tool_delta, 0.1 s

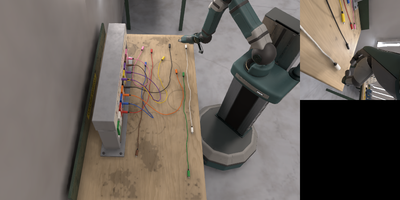R 257 1291 1312, 13 80 59, -98 0 22, 15, tips 17 25 106, 17 68 108, 6 43 74. Base. Camera 1340, 0 84 54, 100 0 0

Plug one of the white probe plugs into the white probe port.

R503499504500500500501t500500500i500500500m500500500 B500500500
